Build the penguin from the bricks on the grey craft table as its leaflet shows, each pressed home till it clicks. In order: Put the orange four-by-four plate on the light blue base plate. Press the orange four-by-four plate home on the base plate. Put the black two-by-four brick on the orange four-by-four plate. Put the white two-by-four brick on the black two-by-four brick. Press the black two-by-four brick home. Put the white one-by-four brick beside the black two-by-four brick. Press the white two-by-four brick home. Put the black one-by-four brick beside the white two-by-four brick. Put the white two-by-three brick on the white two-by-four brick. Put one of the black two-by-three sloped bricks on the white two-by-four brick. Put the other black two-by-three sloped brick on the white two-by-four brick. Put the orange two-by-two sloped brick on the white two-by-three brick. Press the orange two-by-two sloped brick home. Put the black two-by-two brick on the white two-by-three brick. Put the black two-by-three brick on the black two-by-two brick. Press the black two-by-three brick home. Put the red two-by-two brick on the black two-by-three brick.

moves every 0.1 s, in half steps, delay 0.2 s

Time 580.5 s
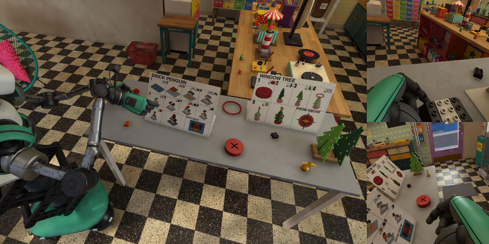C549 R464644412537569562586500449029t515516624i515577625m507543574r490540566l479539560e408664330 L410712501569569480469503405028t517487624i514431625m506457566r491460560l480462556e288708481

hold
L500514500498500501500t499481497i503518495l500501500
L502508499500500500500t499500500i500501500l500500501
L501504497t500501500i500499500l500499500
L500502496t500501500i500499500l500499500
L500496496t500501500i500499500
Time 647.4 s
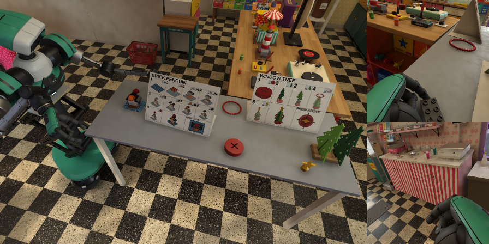C549 R402644369572569506508500400029t516516624i515578625m506544574r490540566l479539560e299661365 L487721515534573440413501451025t515480624i516424625m507456563r490459557l479462554e366695550

L498466501
L498478501
R500500500
hold
L500500500
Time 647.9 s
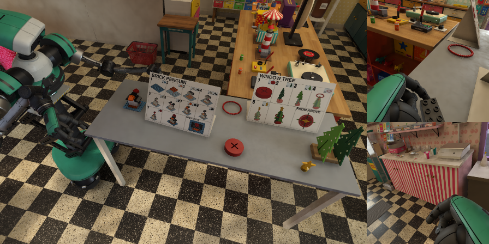C549 R401644369572569506508500400029t516516624i515578625m506544574r490540566l479539560e299661365 L487715515534573440413501451025t515480624i516424625m507456563r490459557l479462554e366694550

B499500500
B492497501
B479492502
B465486503
B454481503
B448478504
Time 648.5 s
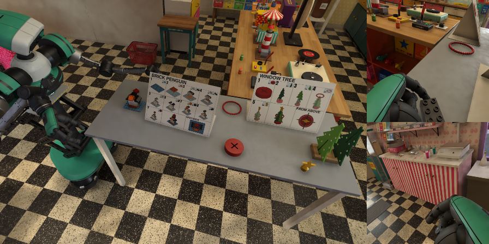C549 R395645369572569506509500400029t516516624i515578625m506544574r490540566l479539560e291661365 L480717516534573440413500451025t515480624i516424625m507456563r490459557l479462554e358694550

B447479504
B453481504
B463485503
B476490502
hold
